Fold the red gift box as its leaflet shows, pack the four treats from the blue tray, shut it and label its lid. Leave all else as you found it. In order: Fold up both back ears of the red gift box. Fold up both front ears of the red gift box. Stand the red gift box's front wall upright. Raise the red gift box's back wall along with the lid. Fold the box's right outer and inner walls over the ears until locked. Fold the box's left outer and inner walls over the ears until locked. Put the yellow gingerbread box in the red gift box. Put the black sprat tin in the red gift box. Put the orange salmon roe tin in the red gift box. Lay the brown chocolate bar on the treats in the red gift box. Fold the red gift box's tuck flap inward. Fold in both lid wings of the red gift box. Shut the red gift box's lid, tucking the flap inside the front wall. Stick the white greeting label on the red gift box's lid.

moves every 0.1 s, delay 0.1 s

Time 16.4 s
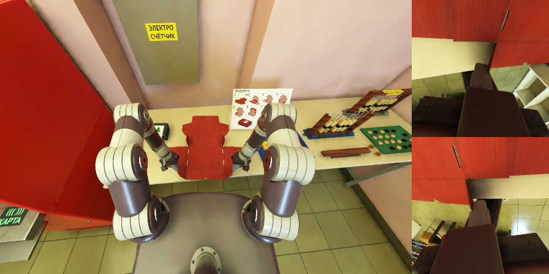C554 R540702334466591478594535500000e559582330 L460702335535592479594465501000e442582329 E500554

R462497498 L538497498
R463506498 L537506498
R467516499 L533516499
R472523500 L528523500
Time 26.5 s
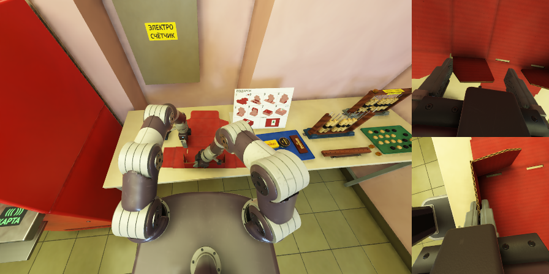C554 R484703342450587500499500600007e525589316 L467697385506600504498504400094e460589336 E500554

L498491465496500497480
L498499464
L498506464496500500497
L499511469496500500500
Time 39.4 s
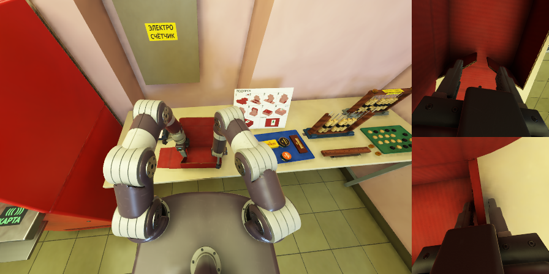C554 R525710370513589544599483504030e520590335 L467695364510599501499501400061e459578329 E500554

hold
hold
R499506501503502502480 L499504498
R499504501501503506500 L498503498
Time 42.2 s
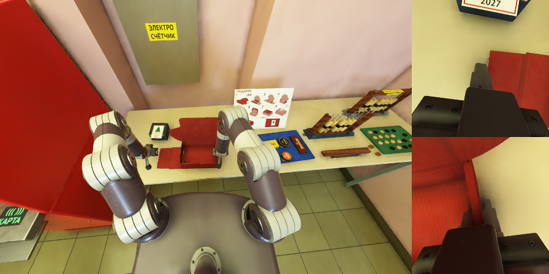C554 R525711369505590543600493502016e525590335 L415704368498585552600502501000e423587324 E500554

hold
L501506497
L501512496501499501500
L501514496
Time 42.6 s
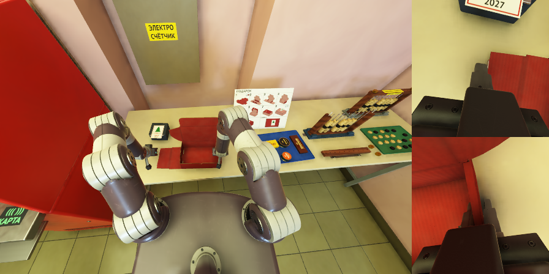C554 R524711369505590543600493502016e525590335 L414705368499585553600500502000e423589325 E500554

L502513497
L502511498
L502510498
hold
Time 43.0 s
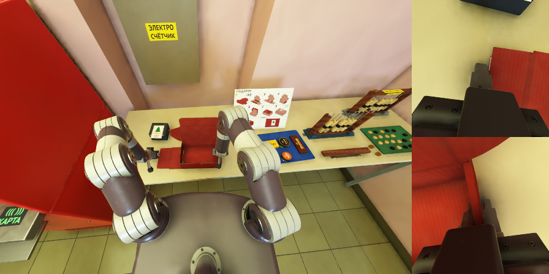C554 R524711369505590543600493502016e525590335 L415711367498585553600500503000e422594325 E500554

hold
L502502500
L503501500
L507501500
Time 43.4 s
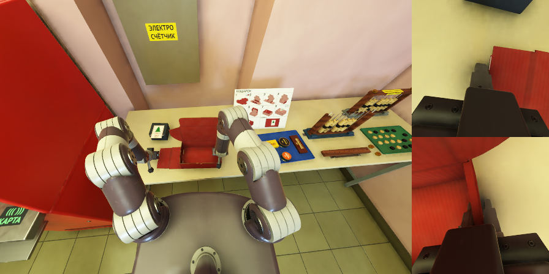C554 R524711370505590543600493502016e525590335 L415712367498584554600501503000e422595326 E500554

L510501500
L510500500
L508499500
L505496501
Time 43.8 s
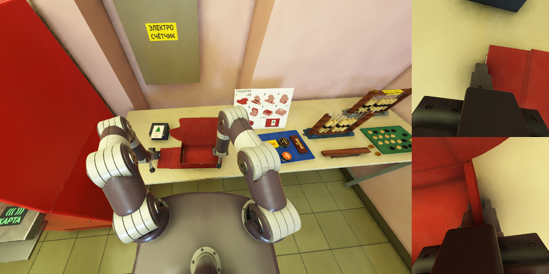C554 R524711370505590543600493502016e525590335 L417712367497584553600501503000e424595326 E500554

L506491500
R502504500502500498500 L507483499
L510477499500501498500
L514474499500501495500
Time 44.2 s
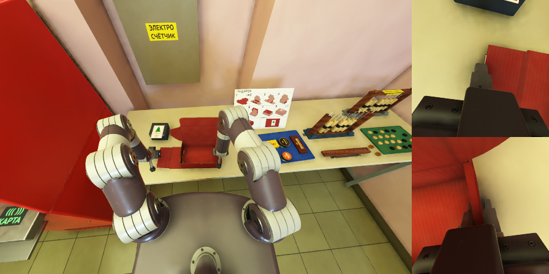C554 R525711369505590543600493502016e525590335 L418708368497584554600501504000e426591326 E500554

L517475499500500491500
L519482499500500486500
L520490500501501482500
L519497500501501480500
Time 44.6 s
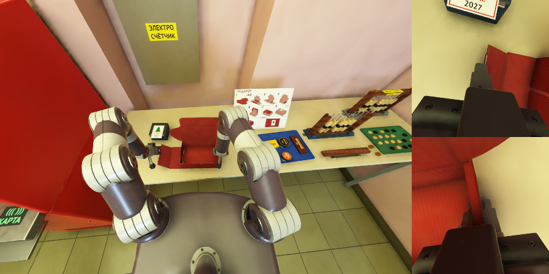C554 R525711370505590543600493502016e525590335 L423698368506584554599491504000e426582324 E500554

L518501499500500480500
L516504498500500485500
L514506498499501491500
L511506498499501495500
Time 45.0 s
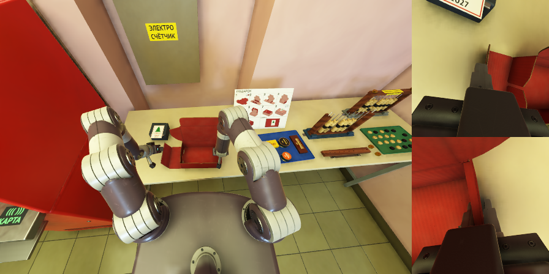C554 R525711370505590543600493502016e525590336 L429696369526579555594467503000e421583325 E500554

hold
hold
hold
hold
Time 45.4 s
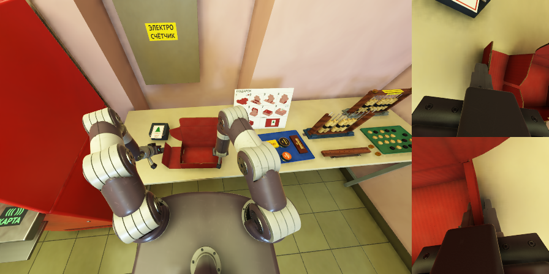C554 R525711369505590543600493502016e525590335 L431698368530578555593463503000e420585325 E500554

L511499500500500496500
L521496501500500492539
L526490501500500489500
L526486500500500489540
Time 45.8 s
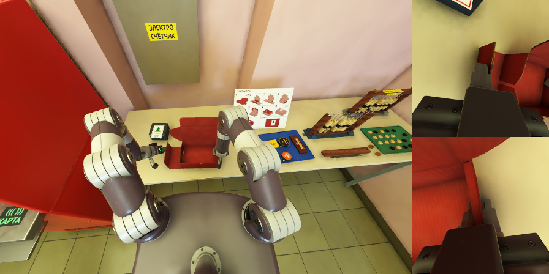C554 R525711369505590543600493502016e525590335 L435697368534577555591458503008e421585326 E500554

L527489500500501492540
L530495500500501496500
L531500500
L531502500501500500495
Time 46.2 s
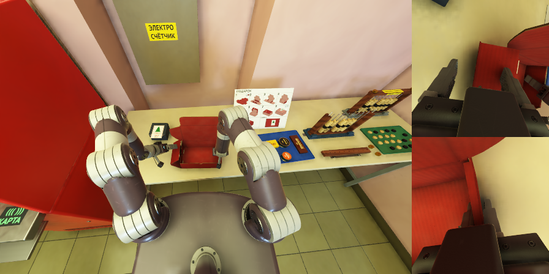C554 R525711369505590543600493502016e525590335 L446694368543572554585448503078e426583328 E500554

L529504500
L528505499500501502487
L526504499499501504500
L523504499499500507495
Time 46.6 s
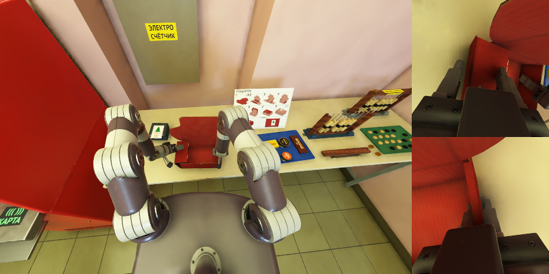C554 R524711369505590543600493502016e525590335 L458695369542572555586448502059e436585331 E500554

L515505500498500511500
L508507500497501515496
R501504500 L503509499496502517500
L501510499496502518496
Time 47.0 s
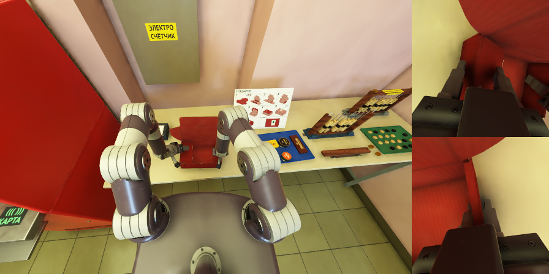C554 R524711369505590543600493502016e524590335 L465697369531579553592462503051e448583331 E500554

L500512499495501519500
L500515498494501518494
L499516497493500517500
L499519497493500515496
